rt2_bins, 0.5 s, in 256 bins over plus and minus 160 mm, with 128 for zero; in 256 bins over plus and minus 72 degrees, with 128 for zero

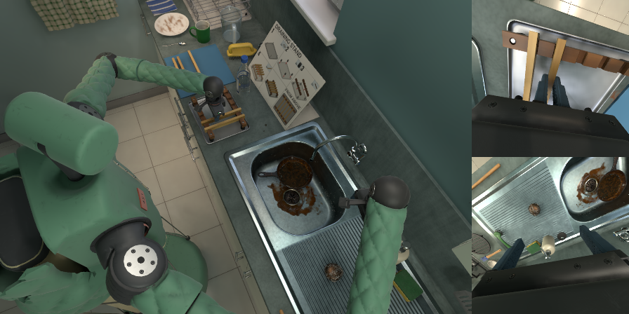R 683 -411 1220, 0 0 -100, 36 93 0, 110. L 585 327 929, 0 0 -100, 10 100 0, 11. Base. Camera 215 -485 2140, 25 42 -87, 86 -50 0

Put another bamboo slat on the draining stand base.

0 128 128 128 128 128 128 0 128 129 128 128 128 128 204 128 128 128
